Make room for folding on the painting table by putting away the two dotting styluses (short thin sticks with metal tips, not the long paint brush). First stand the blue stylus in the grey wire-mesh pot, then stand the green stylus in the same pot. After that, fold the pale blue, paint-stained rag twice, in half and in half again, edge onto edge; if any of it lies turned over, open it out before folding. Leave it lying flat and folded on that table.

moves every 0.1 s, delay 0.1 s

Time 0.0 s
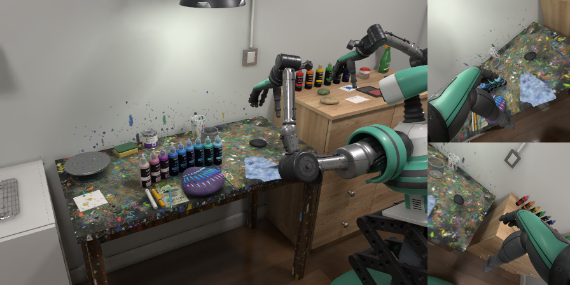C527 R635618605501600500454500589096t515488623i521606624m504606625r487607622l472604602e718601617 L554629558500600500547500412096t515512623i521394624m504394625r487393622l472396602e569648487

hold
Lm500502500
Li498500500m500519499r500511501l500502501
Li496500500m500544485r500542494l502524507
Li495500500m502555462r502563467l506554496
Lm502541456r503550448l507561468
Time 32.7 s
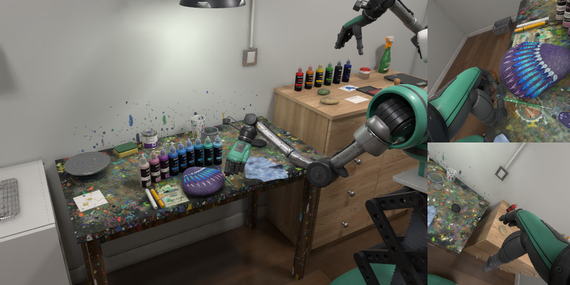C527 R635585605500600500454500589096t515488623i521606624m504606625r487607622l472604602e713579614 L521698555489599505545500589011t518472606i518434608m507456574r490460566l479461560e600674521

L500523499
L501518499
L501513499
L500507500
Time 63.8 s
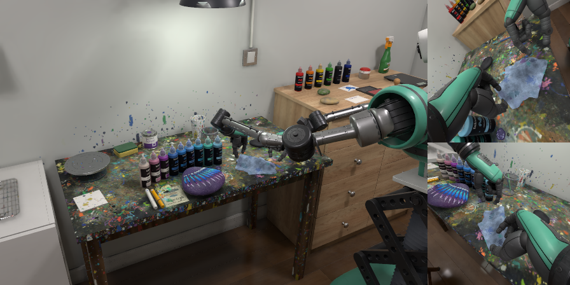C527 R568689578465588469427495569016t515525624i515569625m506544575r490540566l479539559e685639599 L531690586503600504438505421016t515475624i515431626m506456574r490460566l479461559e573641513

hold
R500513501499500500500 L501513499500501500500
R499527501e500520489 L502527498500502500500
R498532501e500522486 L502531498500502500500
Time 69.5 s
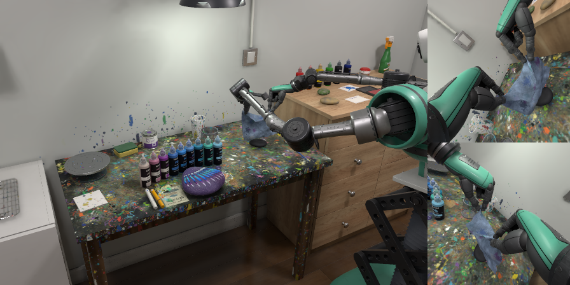C527 R569659635467594488419478553000t518536626i518552626m506545563r490543556l478542551e687621607 L540660629498595532468530410000t515462625i516447626m506455563r490457556l478458551e576640526

hold
L501499500
hold
R501502498 L500502498
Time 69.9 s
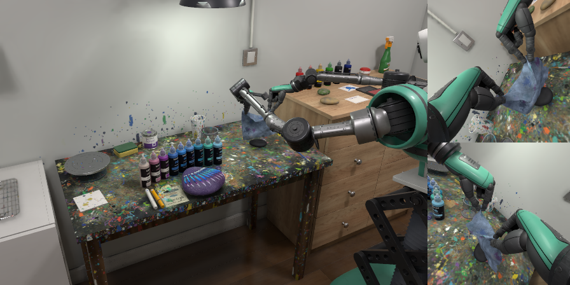C527 R569659635467594488418478553000t518536626i518552626m506545563r490543556l478542551e687621607 L540660629498595532468530410000t515462625i516447626m506455563r490457556l478458551e576640526

R501509494 L501509494499500500500
R502517490499500500500 L501516490498500500500
R503522485498500500500 L502522485498499500500
R504523480497500500500 L503523481498500499500
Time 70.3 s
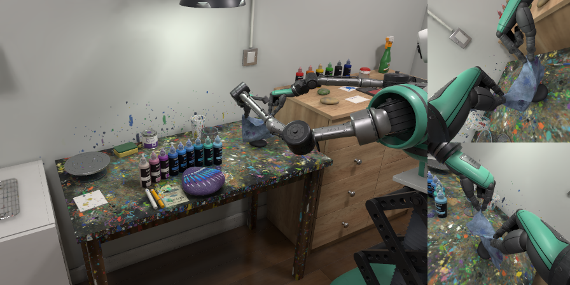C527 R570664632467593488419478554000t518536626i518551626m506545563r490543556l478542551e688623608 L540665626498595531469529409000t515462625i516447626m506455563r490457556l478458551e576642524

R504522474497499500500 L503522475497500499500e497506473
R504520471496499500500 L503519471496500500500
R505517467496500499500 L504517467496500500500
R505514466496500499500i502481492e505505503 L505515466497500499500
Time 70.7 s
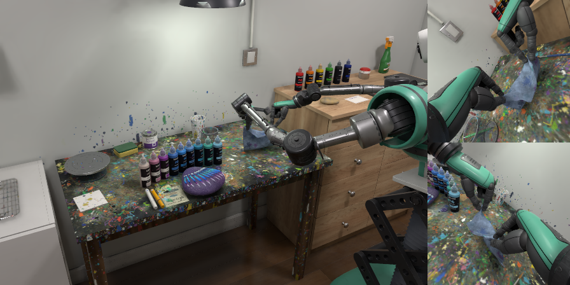C527 R571674621467593483418481554000t518536626i518551626m506545563r490543556l478542551e692628610 L542674615498596526469524408000t515462625i516447626m506455563r490457556l478458551e575645512

R505515466496500500500e504505502 L504515467497500499500
R505517468497500500500t500526490i503478490 L504517468496500499500
R505519470497499499500t499523491i502481491 L504519469496500499500
R504521470496499499500t499522492i502482492 L504521470496500499500
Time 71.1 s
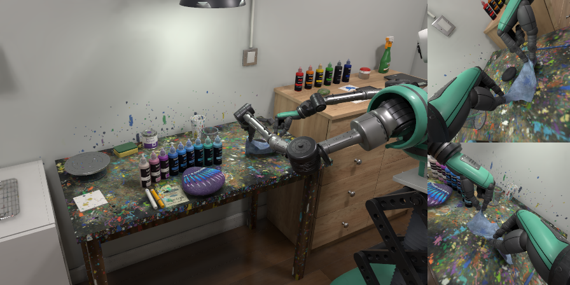C527 R574681606467592478418484556000t518536626i517551626m506545563r490543556l478542551e694631611 L544681600499598521469520407000t515462625i516447626m506455563r490457556l478458551e575644498

R504522470496500499500 L503522471496500499500
R504523472496500499500 L503523472496500499500
R504523474497500500500e501523491 L503523474497500499500
R504523477497500500500 L503523477497501499500
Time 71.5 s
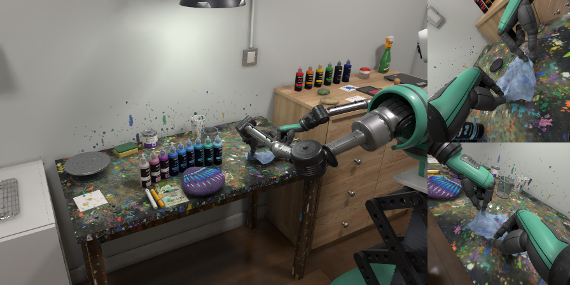C527 R575691594469591473418488556000t517536626i516552626m506545563r490543556l478542551e694638609 L545691588500599516470515406000t515462625i516447626m506455563r490457556l478458551e576642487

R503521481497500500500 L503522481496501499500
R502520486497500500500 L502520487496500500500
R501518492497500499500 L501518492497500500500
R501514497 L501514496
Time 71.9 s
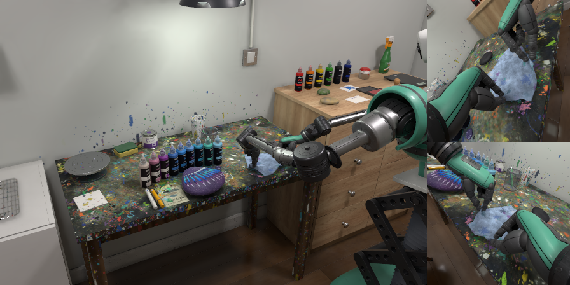C527 R576700586469590469418491557000t517536626i516552626m506545563r490543556l478542551e694646605 L546701580501599511469511406000t515462625i516447626m506455563r490457556l478458551e577641482

R500507499499500500500 L500507499499500500500
L500502500
R500499500
hold
Rt500520493i503483493 Lt505463481i507534481r499500500
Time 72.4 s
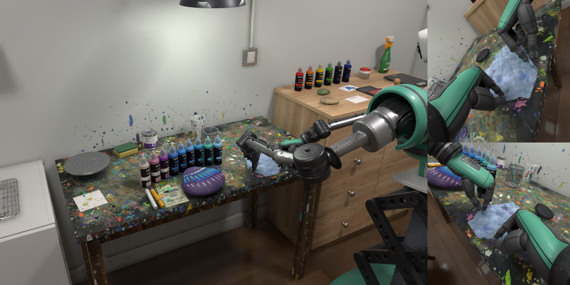C527 R576703586469589468418492557000t517536626i516552626m506545563r490543556l478542551e694648604 L546704580501599510469510405000t515462625i516447626m506455563r490457556l478458551e577642483

R501500500t499509496i501494497m500499503r500499502l501499502 Lt503477490i504520490m500501503r499501502l501501502
Rt498493499i499512500m500500507r500498507l501497504 L500499499t501499497i500498498m500500507r500501503l501501503e498495499
R502499499t497484499i497521500m500499510r500498506l500499505 L499499497t500512499i499485499m500501510r500501506l501502507
R503499498t498482499i498523499l500499504 L499499496t500514499i498483499r500501505l501502506
R504499497t499488500i499514500m500500505r500500502 L499499496t500514500i499485500m500501504
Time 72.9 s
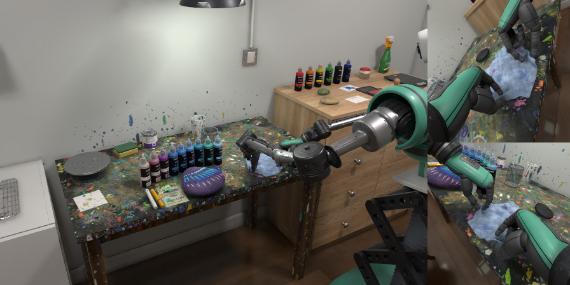C527 R577703585469589468418492557014t515526625i515567626m506544571r490540562l478540556e694648604 L546703579501599510469510405004t515467624i516440625m506456571r490459561l479460556e577641482

R504499497t500496500i500504500r500500502l500500502 L499499496t500505500i499495500m500500502r500500502l500500502
R503497498r500500502l500500502 L499497496i500500501r500500502
R503494498r500500502 L499494497r500500502l500500501
R505487500r500500502 L499488499
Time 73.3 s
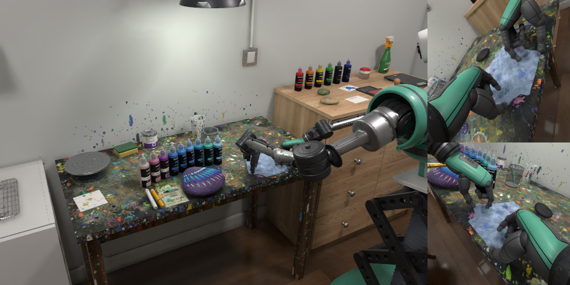C527 R578702584469589468418492557025t515519624i515575626m506544574r490540564l478540558e696648605 L545703577501599510469510405018t515476624i515430625m506457574r490459564l479461559e576639481

R507479502l501500501e506489512 L500481503500499500500r500501501
R511471505 L500475509500498500500r500501501
R515465506l501499501 L500476513500496500500
R520463507500500499500 L500486510499490499500
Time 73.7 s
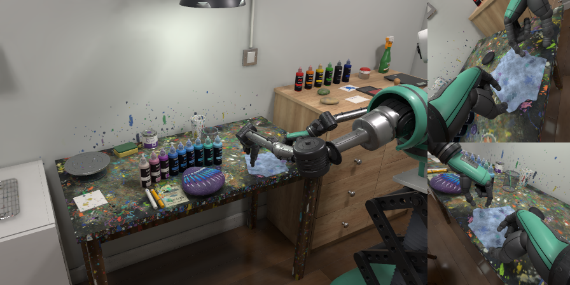C527 R582692586469589468418492557025t515519624i515575626m506544574r490540566l479540559e698645610 L545694580500599510471510405017t515476624i515431626m506457574r490460566l479461559e575636481

R524464507501501498500 L500494506499484499500
R528466507502502497500e519481519 L500497503499482499500
R531468508502503496500e520479518 L501498503499481499500
R532469508502504495500 L500498504499481498500
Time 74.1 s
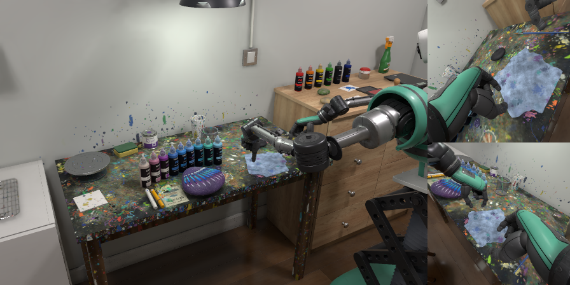C527 R593677589470591471419493559025t515519624i515575626m506544574r490540566l479539560e706638618 L545691582500600509494509401017t515476624i515431626m506457574r490460566l479461559e575631480

R532469508502504495500 L500498505499482498500
R532469508503503495500 L500498505499482499500
R533469509503503495500 L501498504498482499500
R533469509502504495500e520479510 L501498504498481499500
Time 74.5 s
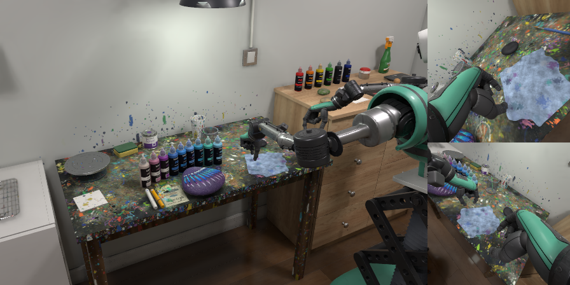C527 R608663593475594476423495563025t515519624i515575626m506544574r490540566l479539560e715630624 L545691584500600507521507403017t515476624i515431626m506457574r490460566l479461559e574627479

R532470508502504495500e519478508 L500499504499481499500
R532470508503504495500e518479507 L499498505499481499500
R532469508503504495500e519480506 L500499505499482499500
R532469508502503495500 L500499505499482499500
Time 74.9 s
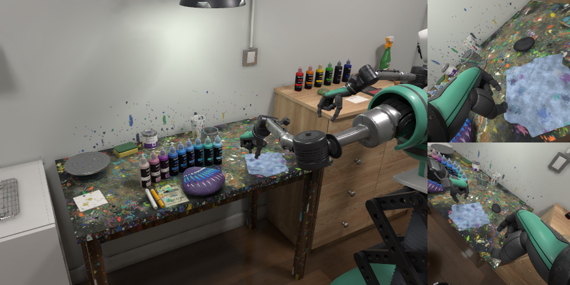C527 R622650596479596482427497568025t515519624i515575626m506544574r490540566l479539560e724622628 L545690586500600505548504412017t515476624i515431626m506457574r490460566l479461559e574630480

R532469508502503495500 L500498504499481499500
R531471508503504495500 L500500504499481499500
R529473508502504496500 L500499505499482499500
R523477506502502496500 L500499505498482499500
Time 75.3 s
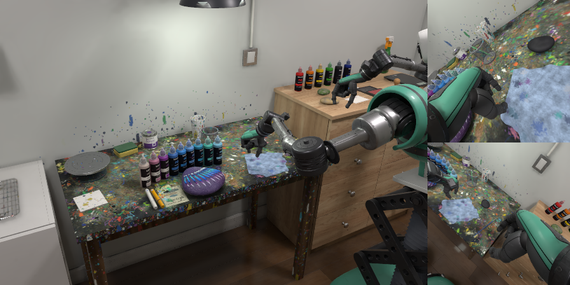C527 R636637600484598487430498572025t515519624i515575626m506544574r490540566l479539560e732614629 L545690588500600504570503429017t515476624i515431626m506457574r490460566l479461559e575637483

R517483505501501497500 L500500505498482499500
R509491503 L500499505499482499500
R502498501500501499500 L500500504499482499500
L500500504498482499500
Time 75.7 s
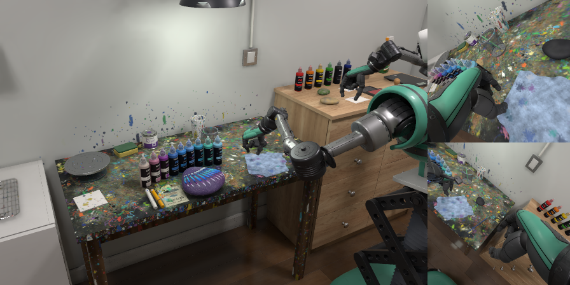C527 R643632602487598488432500573025t515519624i515575626m506544574r490540566l479539560e737610629 L545689590502600503587500451017t515476624i515431626m506457574r490460566l479461559e576645490

L499500505498482499500
R500499500 L500500505499482499500
L500500505499482499500
L500499505498482499500
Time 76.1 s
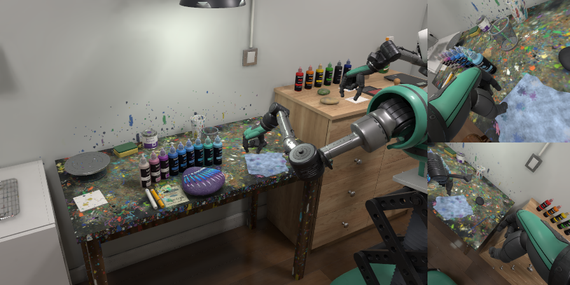C527 R642632602487599489432500574025t515519624i515575626m506544574r490540566l479539560e736610629 L545690592503600502597497477017t515476624i515431626m506457574r490460566l479461559e578651499

L500500504498482499500
L500500504499482499500
L500500504499484499500
L500500502499491499500
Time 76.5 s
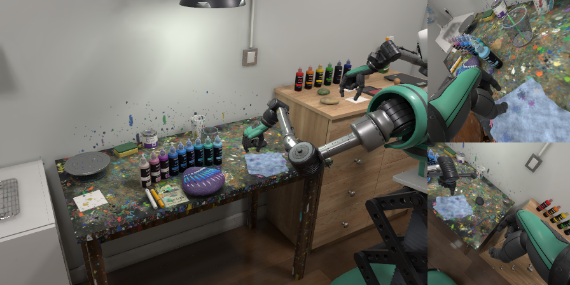C527 R642632602487599489432500574025t515519624i515575626m506544574r490540566l479539560e736610629 L545690594505600501600495504017t515476624i515431626m506457574r490460566l479461559e580655510

hold
hold
L499513499
L498526499e502504496
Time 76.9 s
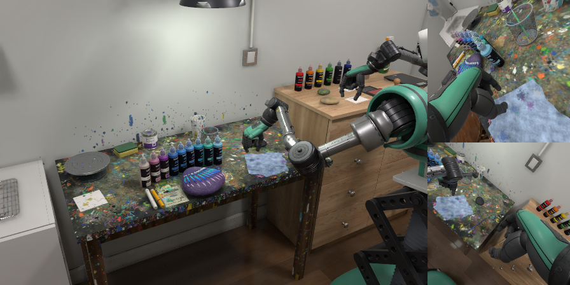C527 R642632602487599489432500574025t515519624i515575626m506544574r490540566l479539560e736610629 L545690594505600501599495509017t515476624i515431626m506457574r490460566l479461559e581655513

L497530499
L497526499
L499521499
L499515499
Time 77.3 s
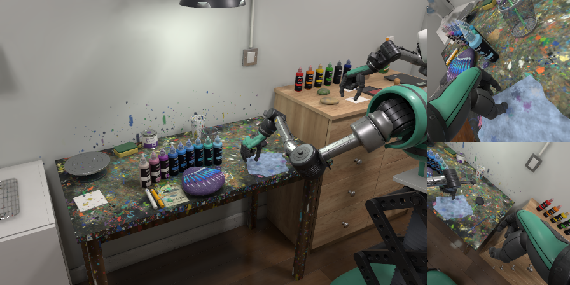C527 R642632602487599489432500574025t515519624i515575626m506544574r490540566l479539560e736610629 L543703594506600500599494509017t515476624i515431626m506457574r490460566l479461559e582658512

L499507499500500501500
hold
L501504500
hold
Lt500498500i500502500
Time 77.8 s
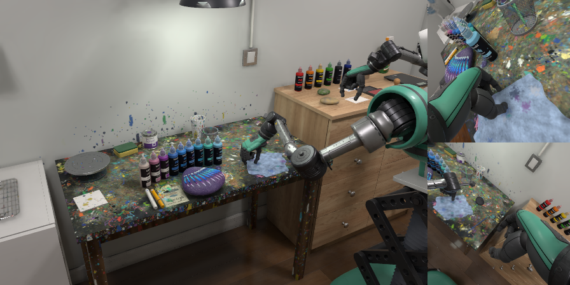C527 R642632602487599489432500574025t515519624i515575626m506544574r490540566l479539560e736610629 L543705594504600501600496509016t515476624i515432625m506457574r490460566l479461559e583659511

L502503500t500496500i500504500
L504503500
L505504500t500496500i500505500
L506504500t500496500i500505500
L506504500i501506500
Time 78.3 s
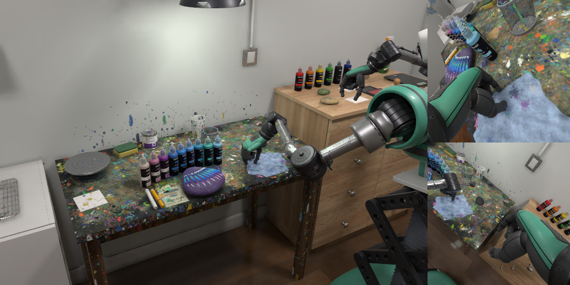C527 R642632602487599489432500574025t515519624i515575626m506544574r490540566l479539560e736610629 L544705594504600501600496509011t515472624i515434626m507457574r490460566l479461559e583659511

L506504500t500497500i501507499
L506504500t500497500i501508499
L506503500
L506503500t500497500i501505500
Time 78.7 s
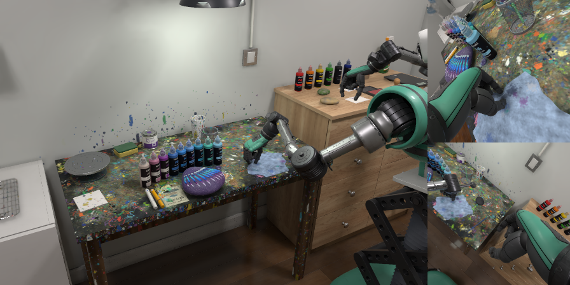C527 R642632602487599489432500574025t515519624i515575626m506544574r490540566l479539560e736610629 L545705594504600501600496509003t515467624i516441625m506457574r490460566l479461559e583659511

L505503500i501504500
L504503500t500498501i501505500
Lt500497501i501506500
L502504500t500497500i501507499
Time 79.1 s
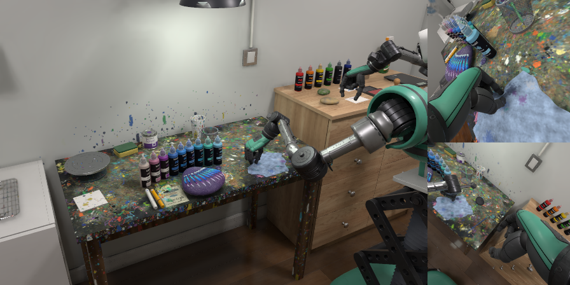C527 R642632602487599489432500574025t515519624i515575626m506544574r490540566l479539560e736610629 L547705594504600501600496509000t515464624i516443626m506456574r490460566l479461559e583659511

Lt500495500i501508498
Lt500494499i501506498
Lt499497500i500504499
Lt501485495i503518494m500500499r500500499l500500499
Lt503473488i506531486m500500497r500500497l500500497
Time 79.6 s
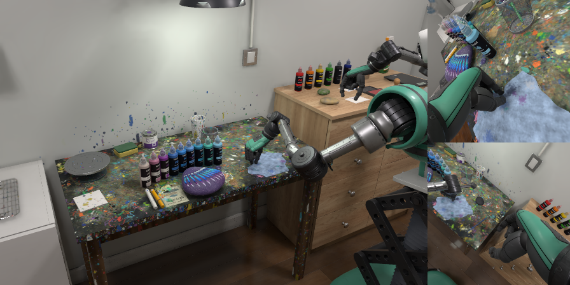C527 R642632602487599489432500574025t515519624i515575626m506544574r490540566l479539560e736610629 L547705594504600501600496509000t515462625i516444627m506456574r490460566l479461559e583659511

L501504500t504464481i507539478l501500497
L503499501500501497500m500500497r500500497
L507490500500501493500m500500497r500500497l501499498
L512481500500500490500m500500497l501499498
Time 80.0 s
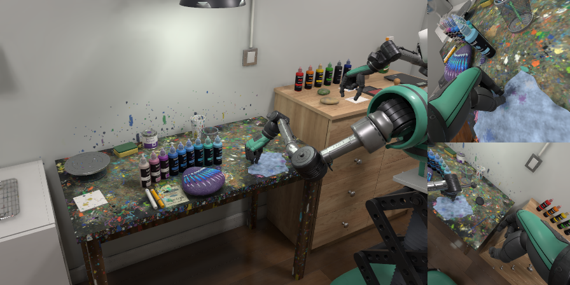C527 R642632602487599489432500574025t515519624i515575626m506544574r490540566l479539560e736610629 L548704594507600501599493508000t515461625i517447626m506456571r490460562l479461556e583659511

L516474501501500487500m500500497r500500497l500500498
L522477502501501485500m500500497l500500498
L528485502501501484500m500500497r500499497l500500498
L529499502501500485500m500500497l500499498
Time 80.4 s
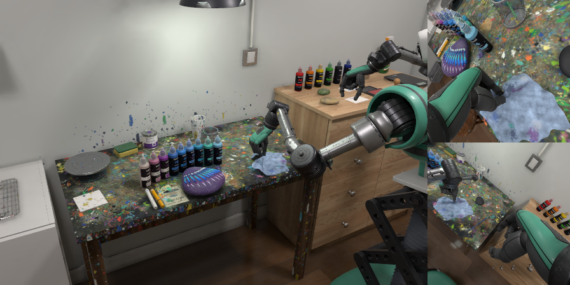C527 R642632602487599489432500574025t515519624i515575626m506544574r490540566l479539560e736610629 L557695595527596502596473507000t515462625i517447626m507456567r490460559l479460554e583658512

L527514502500500485500t505463481m500500497
L522521502500500486500i508537478m500499498r500499499l500499499
L515521501501500488500l500499499
L508514500501500493500m500499499r499499499
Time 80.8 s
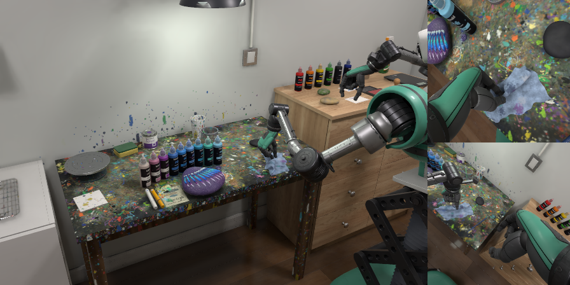C527 R642632602487599489432500574025t515519624i515575626m506544574r490540566l479539560e736610629 L568700596547588503588453507000t515462625i516447626m507456563r490459557l478459552e586662514

L504506500r499499499l500499499
hold
Lr500498499
hold
